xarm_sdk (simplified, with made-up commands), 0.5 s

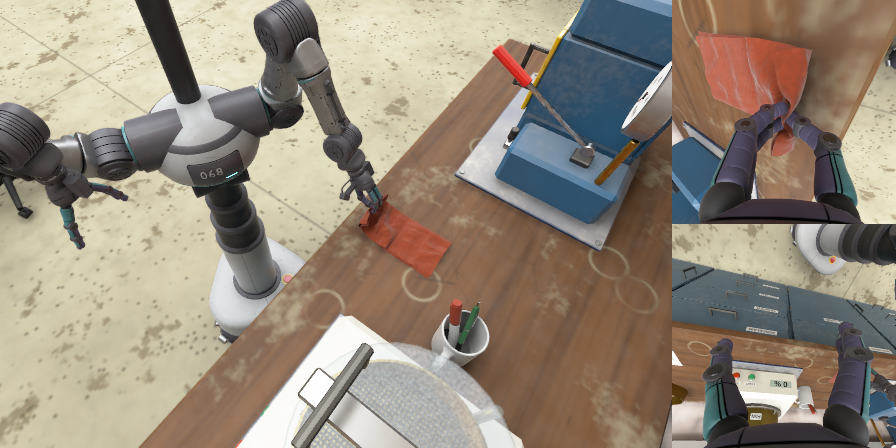R 240 -200 224, 13 13 -98, -71 71 0, 83, tips 0 -50 96, 8 49 97, -8 49 97. L 300 287 46, 45 26 -86, -77 -38 -52, 0, tips 0 6 97, 8 -3 98, -8 -2 97. Camera 709 -7 738, -49 24 -84, 43 90 1
right.set_servo_cartesian([239.6, -199.8, 224.3, -180.0, 10.3, -135.1])
right.set_gripper_position(850)
right.move_thumb(0.0, -49.8, 96.1)
right.move_index(7.6, 49.0, 96.9)
right.move_middle(-7.6, 49.0, 96.9)
left.set_servo_cartesian([300.0, 286.8, 45.9, -149.0, 1.5, -62.6])
left.set_gripper_position(0)
left.move_thumb(0.0, 6.3, 96.6)
left.move_index(7.6, -2.5, 98.0)
left.move_middle(-7.6, -2.3, 97.2)

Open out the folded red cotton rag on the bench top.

right.set_servo_cartesian([239.9, -199.8, 224.2, -180.0, 10.3, -135.1])
left.set_servo_cartesian([296.7, 285.3, 34.4, -150.6, 1.9, -62.6])
left.set_gripper_position(172)
left.move_thumb(0.0, 14.8, 95.8)
left.move_index(7.6, -14.4, 96.5)
left.move_middle(-7.6, -14.2, 97.0)
